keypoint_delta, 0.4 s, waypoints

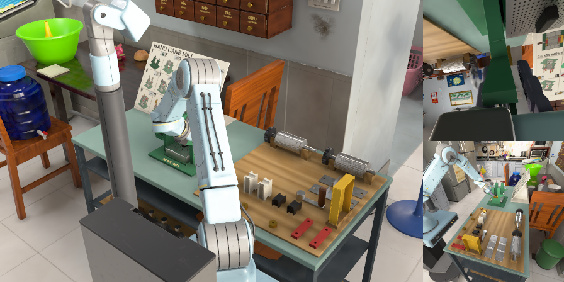R -73 841 1413, 48 68 55, -75 0 66, 30. Base. Camera 955, -1 52 86, 100 3 0

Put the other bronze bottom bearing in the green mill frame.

R495492493504500497496500504 B500500500
